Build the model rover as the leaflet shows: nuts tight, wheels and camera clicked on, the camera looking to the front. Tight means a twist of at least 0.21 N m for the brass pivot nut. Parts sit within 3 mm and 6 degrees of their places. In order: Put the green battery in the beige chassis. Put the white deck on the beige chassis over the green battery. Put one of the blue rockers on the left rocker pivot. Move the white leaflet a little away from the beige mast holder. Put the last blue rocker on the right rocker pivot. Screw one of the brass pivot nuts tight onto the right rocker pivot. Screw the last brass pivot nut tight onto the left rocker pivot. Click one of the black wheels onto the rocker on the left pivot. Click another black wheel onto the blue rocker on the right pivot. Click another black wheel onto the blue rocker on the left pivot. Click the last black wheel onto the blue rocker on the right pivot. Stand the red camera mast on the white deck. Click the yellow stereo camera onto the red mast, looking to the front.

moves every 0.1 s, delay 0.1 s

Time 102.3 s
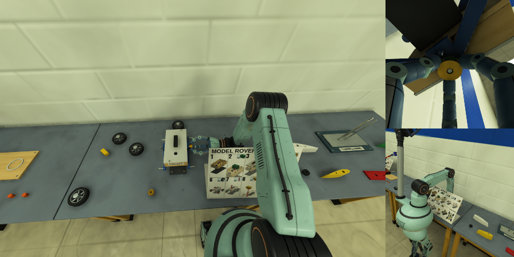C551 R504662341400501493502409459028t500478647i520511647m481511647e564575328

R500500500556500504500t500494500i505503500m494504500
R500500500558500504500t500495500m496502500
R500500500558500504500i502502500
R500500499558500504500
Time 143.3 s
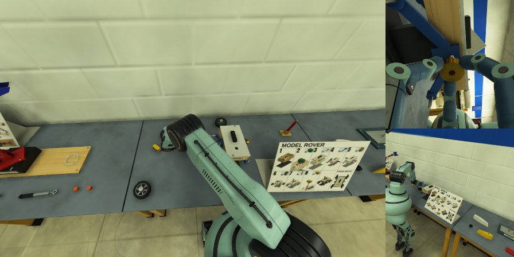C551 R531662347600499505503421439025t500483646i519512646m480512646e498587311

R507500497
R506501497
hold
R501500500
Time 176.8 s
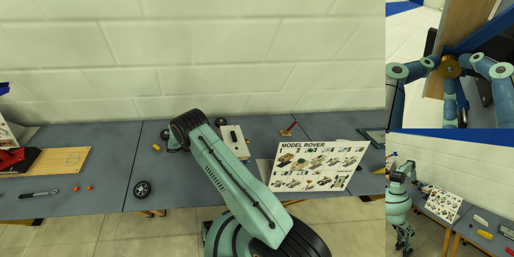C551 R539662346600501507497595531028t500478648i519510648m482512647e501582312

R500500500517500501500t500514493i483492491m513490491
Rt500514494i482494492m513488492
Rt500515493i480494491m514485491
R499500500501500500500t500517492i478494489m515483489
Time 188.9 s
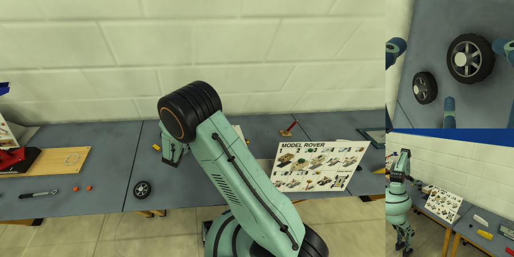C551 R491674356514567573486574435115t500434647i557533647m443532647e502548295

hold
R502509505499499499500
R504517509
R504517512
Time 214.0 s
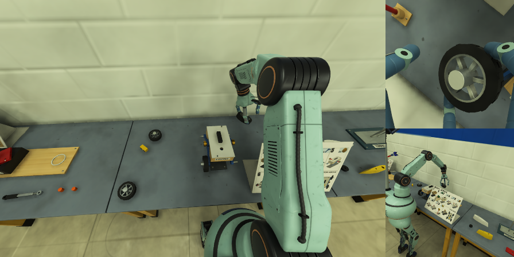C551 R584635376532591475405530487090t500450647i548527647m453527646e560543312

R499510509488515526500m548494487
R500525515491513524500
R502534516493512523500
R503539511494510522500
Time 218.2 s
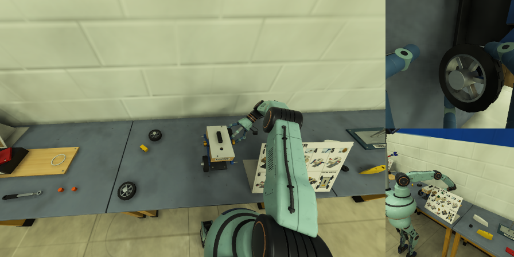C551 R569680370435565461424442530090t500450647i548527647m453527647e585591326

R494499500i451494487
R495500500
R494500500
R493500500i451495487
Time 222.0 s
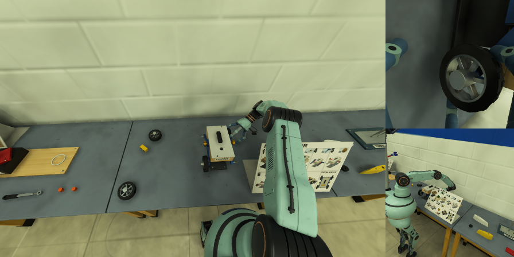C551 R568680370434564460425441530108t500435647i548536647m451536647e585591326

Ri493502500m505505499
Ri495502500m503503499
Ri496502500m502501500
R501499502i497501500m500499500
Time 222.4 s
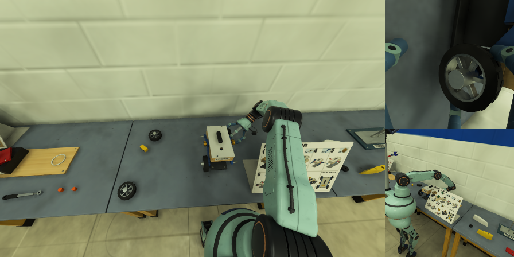C551 R568680370434564460425441529109t500435647i548536647m452540646e585591326

R508491506i498501500m499498501
R517481512i499500500m498497501
R519471520502498497500i501499500m494494500
R513464525504496494500i506497500m494494500
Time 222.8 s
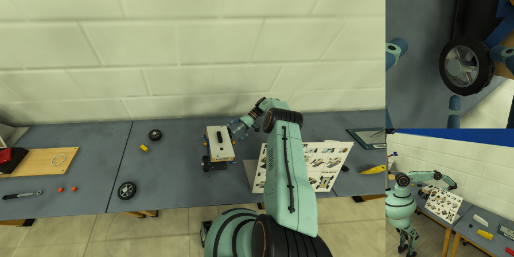C551 R573672375436566461423442528109t500435647i548536647m449537647e586593326

R498463525506493490500i507497500m495496500
R486465523508491487500i506497500
R478467520509490486500i504499500
R474470517510490485500
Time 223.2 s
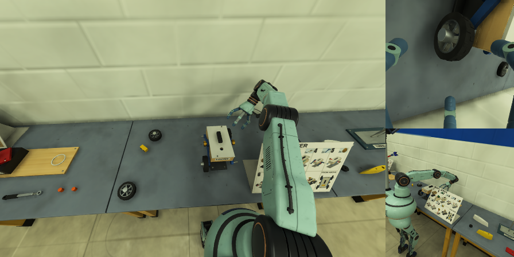C551 R570657385454580462412455512113t500435647i555532647m444533647e578585327

R472474515510489484500
R470477512509488484500
R468483509509487483500
R468488506509487483500
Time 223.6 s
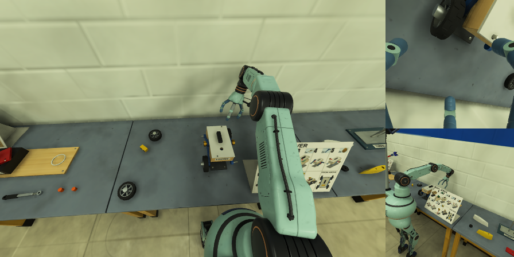C551 R558648391481593468403477490113t500435647i556533647m444533647e562570326

R467493504508486482500
R467498504508486481500
R466501505509486482500
R465503505510485483500
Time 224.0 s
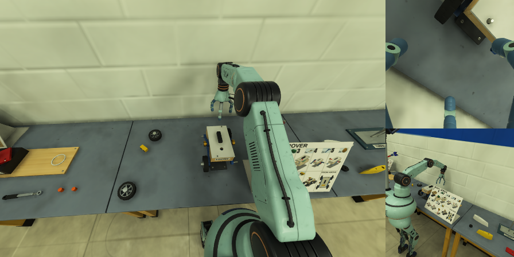C551 R546646393509597478404502471113t500435647i556533647m444533647e550563324

R462503506511484484500
R457501508513484485500
R451499509515483487500
R447499508515483489500
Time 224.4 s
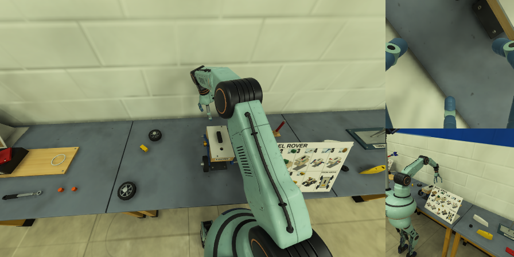C551 R530647397534594500417530452113t500435647i556533647m444533647e534558319

R443499506515482491500
R440501503514482493500
R436504498514482494500
R436507493512483495500
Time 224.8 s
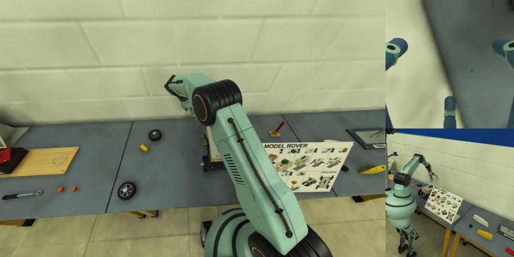C551 R501647400541585533439553441113t500435647i556533647m444533647e515557310

R436510488510483497500
R439512484509484497500
R441515480508484497500
R441518477507484497500
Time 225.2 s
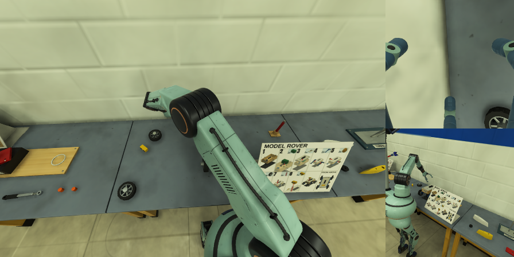C551 R477651395536578552456563436113t500435647i556533647m444533647e505559305

R443520473507485498500
R446522471506485498500
R450523472505485498500
R455524474504487499500
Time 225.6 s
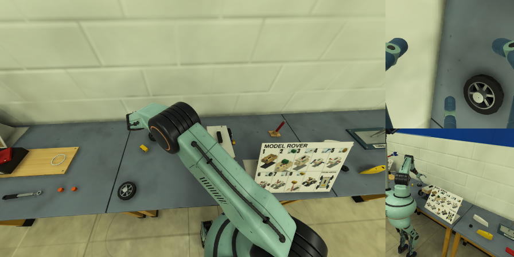C551 R453660384526571566473570434113t500435647i556533647m444533647e493564297

R462524478504489499500
R470523485503490499500
R481522494502493500500
R491519501501496500500
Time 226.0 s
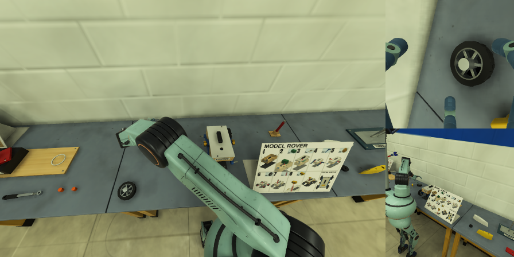C551 R437671376516567573486574435113t500435647i556533647m444533647e484574292

R496511503
R499503502
hold
hold
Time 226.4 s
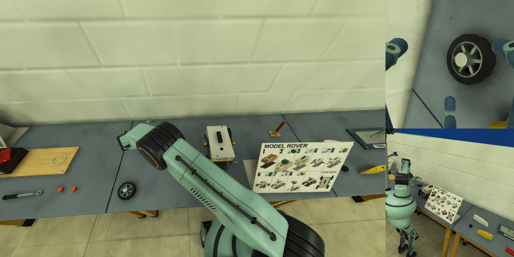C551 R436674376515567573487574435113t500435647i556533647m444533647e483577292

R502508504
R504516508
R504518512
R503514513500499500500
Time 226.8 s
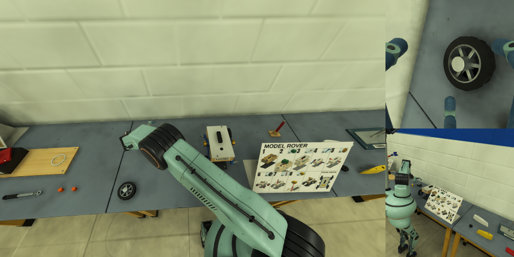C551 R437679379515567573487574434113t500435647i556533647m444533647e483582294

R502510511
R502508509
R502506507
R502505506
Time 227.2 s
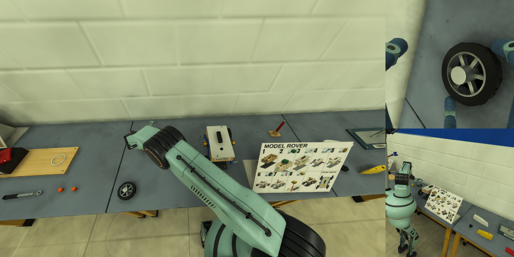C551 R438683383514567573487574434113t500435647i556533647m444533647e484586297

R501503504
hold
hold
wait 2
R499501500t500507500i496497500m505497500
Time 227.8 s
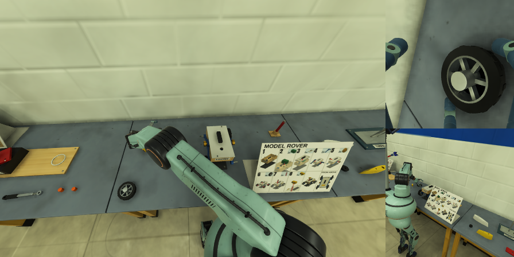C551 R438684385514567573487574434113t500435647i556533647m444533647e484587297

Rt500513500i491494500m510494500
R500501499i491494500m510494500
R500501499t500507500i491495500m508495500
R500500500t500503500i501502500m499501500
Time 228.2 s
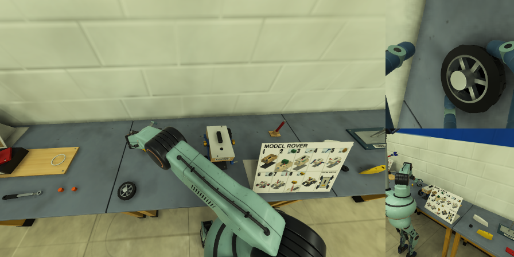C551 R438684384514567573487574434096t500447647i551528647m451528647e484588297

Rt500496500i499501500m501500500
R500498500t500499500i489495500m511495500
R500497500t500510499i475486497m525486497
R500493500t500524497i462479491m538479491
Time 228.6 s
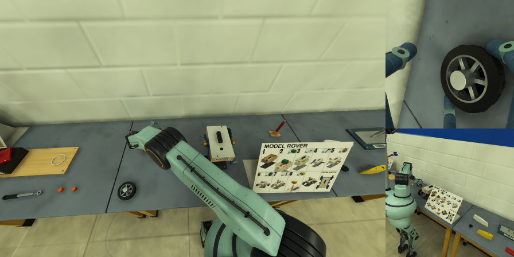C551 R438684384514567573487574434094t500446647i550527647m451527647e484587297

R500488500t500523496i460480489m539480489
R500482500t500493501i494505500m504505500
R501479499i494510500m505511500
R501478500t500484502i493512500m505513500
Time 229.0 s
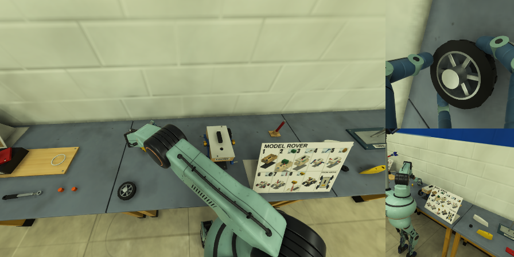C551 R438678384514567573487574434080t500460646i549519646m451519646e485581296

R501482500i492504500m507505500
R500489500i490502500m509502500
Ri489501500m510500500
Ri488500500m511499500
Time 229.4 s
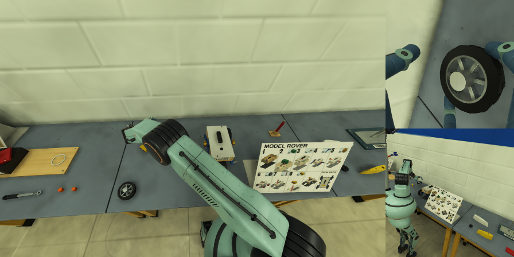C551 R438672384514567573487574434093t500450647i549528646m451529646e485578296

Ri487498500m512498500
Ri486497499m513497500
Ri485496499m514496500
Ri484495499m516495500
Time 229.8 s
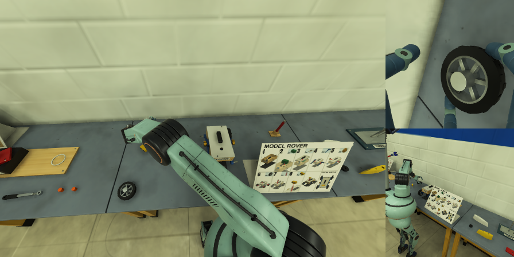C551 R438672384514567573487574434093t500450647i548529646m451529646e485578296

Ri484494499m517494499
Ri483494499m518494499
Ri481494499m518494499
Rm519494499
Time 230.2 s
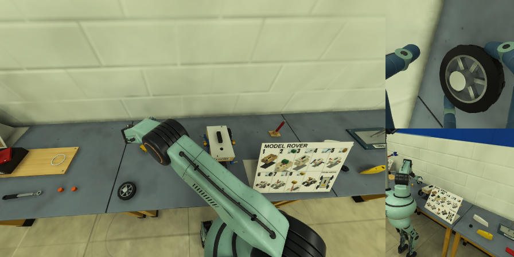C551 R438672384514567573487574434091t500450647i549527646m452527646e485578296

Ri479494498m520494498
Ri479495498m521495498
R503496499499500498500i478495498m522495498
R509488497499499494500i477495497m523495498
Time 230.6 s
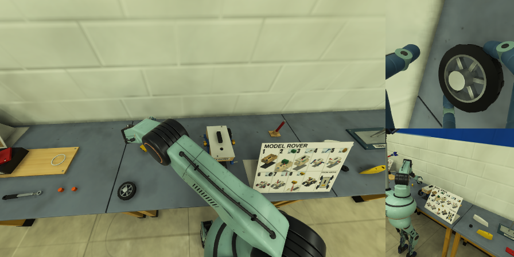C551 R438672384514567573487574434090t500450647i549526647m452526646e485578296

R519486494498497488500i476495497m524495497
R531494491496494480500i475495497
R540503489495493474500i474495497m525495497
R544507487494492470500i473495497m526494497
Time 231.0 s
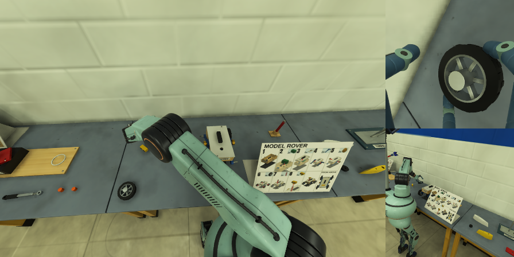C551 R449668381524565572509572431090t500450647i548526646m452526646e487572295

R545508486493491468500i472494496m527494496
R544506487492491468500i471494496m528494496
R542504488492491469500m529494496
R539503489491491469500i470495495m530494496
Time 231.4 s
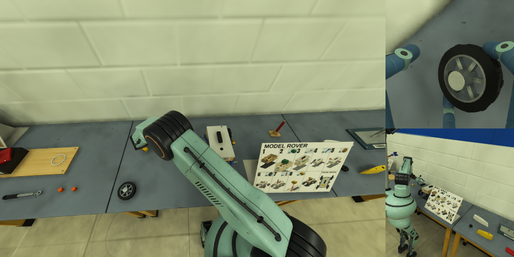C551 R468671376543557570548551429090t500450647i548525647m452525646e488570296

R536504488491491469500i469495495m531494495
R534505488490491469500m532494495
R531506489490491470500i468494494
R529508490490491472500i467494494m533494494
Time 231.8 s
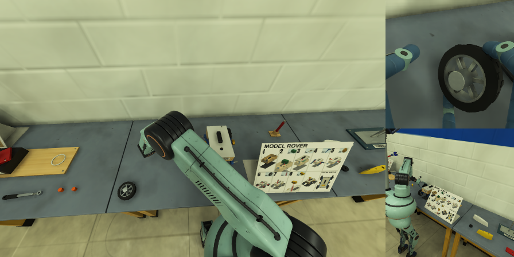C551 R486672370557543570575507435089t500450647i548525647m452526646e488572297

R528510494491492475500i466494494m534494494
R528511503492494480500m535494494
R527511509494496485500i465494493m536494493
R521509513497498492500i464494493m537493493
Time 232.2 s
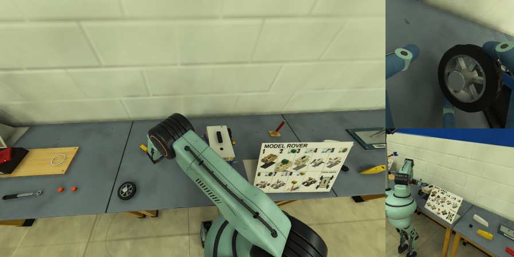C551 R497676370561534572579478443089t500450647i548525646m452526646e489576300

R514507511499499497500
R507503506i463494492m538493492
Ri462494492m539493492
Rm540493492
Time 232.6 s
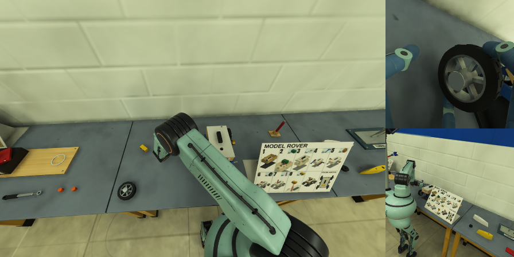C551 R502678374562532572579473444089t500450647i547525646m452526646e492579303

Ri461494491
R500500499500501500500i460494491m541493491
R503500498500502499500m542493491
R505500497500502498500i459494490m543493490
R506500497500502498500i458494490
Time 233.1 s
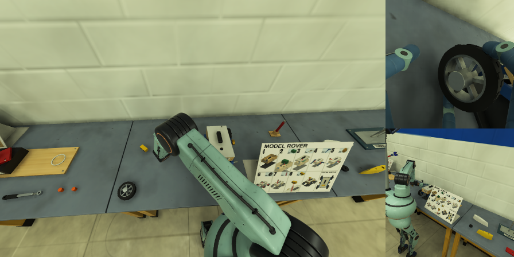C551 R503678373563531571577472443089t500450647i548525646m452526646e492579304

R506500497500503499500i457494490m544493489
R506500496500503499500i457494489
R505500497500502499500i456494489m545492488
R502500498500501499500m546492488
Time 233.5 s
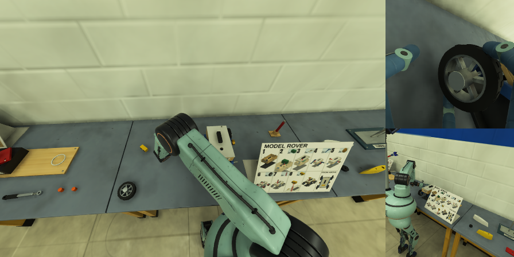C551 R505678371566530568575471440089t500450647i547525646m452526646e492580304

Ri455494488
R500500500i454494488m547493488
hold
R501501500i453493488
R502501500
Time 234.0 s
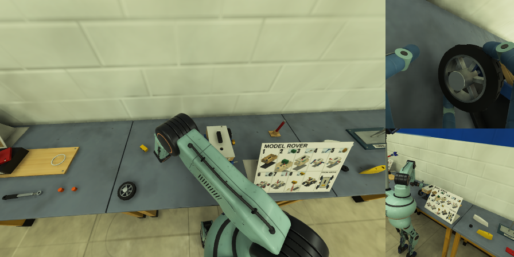C551 R506678371567530568574471440089t500450647i547526646m452526646e492580304

R503501500i453494488m547493488
R503500500m547494488
R503500501
R504500501i453494487m548494487
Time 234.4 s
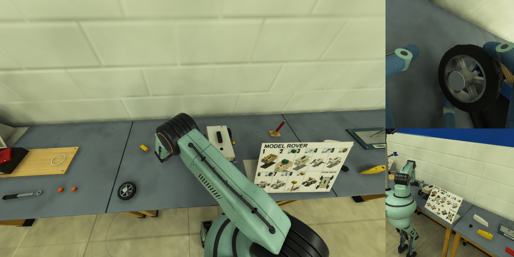C551 R507679371567530568574471440089t500450647i547526646m452526646e493580304

R504500500
R505500500i452495487m548494487
R504500500m548494487
Ri452495487
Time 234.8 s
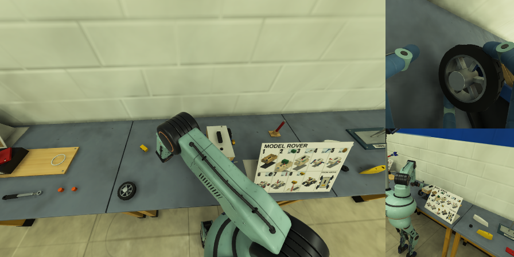C551 R509678371567530568574471440089t500450647i548526646m453527646e493579305

hold
Rm548494487
Ri452496487
R501500500
R504500500i451496487
R506500500
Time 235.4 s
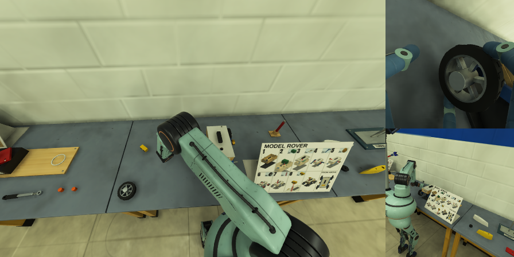C551 R509678371567530568574471440089t500450647i548526646m453527646e494579305

R507500501
R506500501i451496487m548495487
R506500500i451496487
R506500500
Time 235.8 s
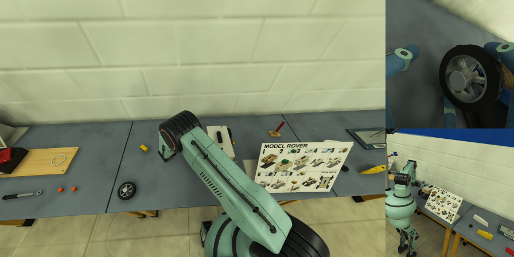C551 R512679372567530568574471440090t500450647i548527647m453527646e495579306

R506500501
R506500501
R507501500i450496486
R508501500
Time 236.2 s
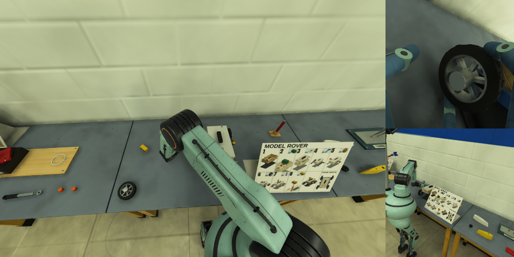C551 R513678372567530568574471440090t500450647i548526647m453526646e496578306

Ri450497486
hold
Ri450498486
Ri450499486
R506501501
R503501501m549497487
R500501500
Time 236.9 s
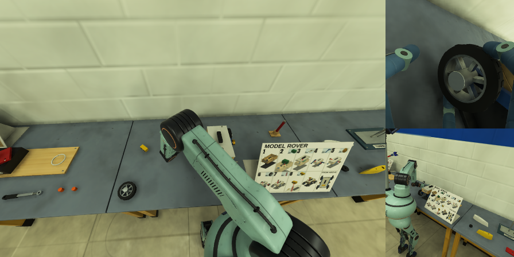C551 R513678372567530568574471440089t500450647i548526646m453526646e496578306

R498501500i449499486m549497487
R496501500
hold
hold
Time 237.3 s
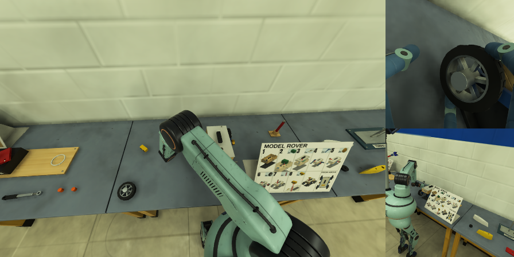C551 R512679372567530568574471440091t500450647i548529647m453529647e495579306

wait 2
R501500499t500486500i458503492m539501493
R503500499t500485500i460504493m536502495
Ri462505494m535502495
Ri463504494m534502496
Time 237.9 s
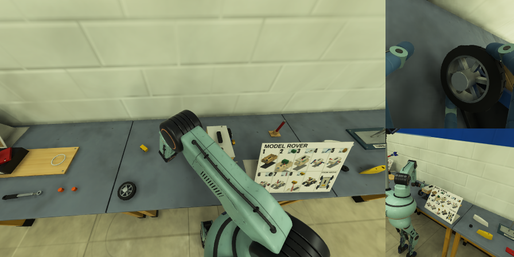C551 R512679372566530569575471440101t500438647i548531647m453530647e495578306

R502500498i465504495m532502496
Ri466505495m531502497
Ri468505495m529503497
Ri469505496m527503498
Ri471505496m526503498
Ri472505497m524503498
Ri474505497m523504498
Ri475506497m521504498
Ri477506498m520504499
Ri478506498m518504499
Ri480506498m516505499
Ri481506498m515505499
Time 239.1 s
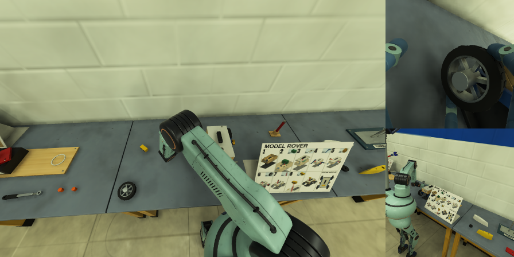C551 R512679372567530568575471440105t500435647i548534647m452531648e495578306

Ri482506498m513505499
Ri484506498m512505499
Ri485506499m510505499
Ri486506499m509506499
Ri487506499m507506500
Ri490503500m506506500
Ri491502500m505505500
Ri493501500m504505499
R496498493i494500500m503505499
R486494484i495500500m502505499
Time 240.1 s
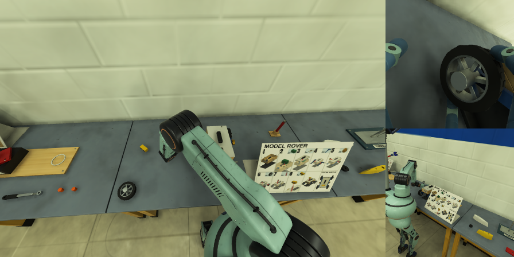C551 R512678371567530568574471440108t500435647i549536647m451535647e495578305

R474490474501499503500i496499500
R465488467502497506500i499498500m494496500
R460487464503494514500i507497500m492495500
R458490463504491522500i510496500m492495500
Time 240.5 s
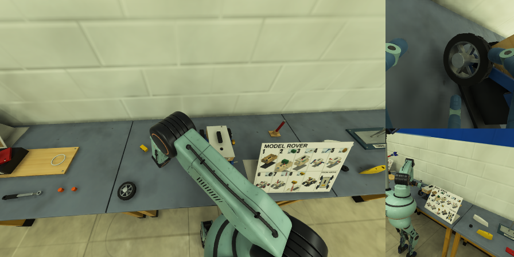C551 R502675362564531570577475441106t500435647i545536647m452538647e489573299

R458492461504490528500i509497500
R460494459502490530500
R460494456501492530500m499499500
R460494455501494529500
